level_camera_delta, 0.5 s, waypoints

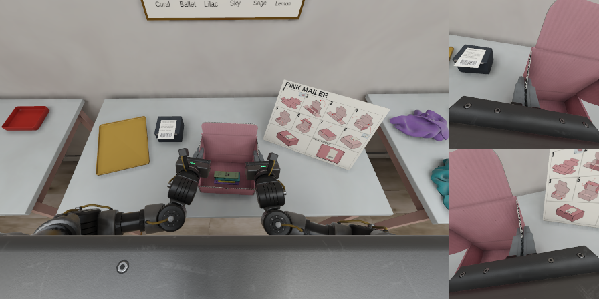R 125 651 371, -4 42 91, 100 -1 5, 2. L -94 650 383, 14 42 90, 99 0 -16, 2. Base. Head 0 59. Camera 829, 0 86 52, 100 0 0

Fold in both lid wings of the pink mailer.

R526500499500443500526 L474500502501557500526
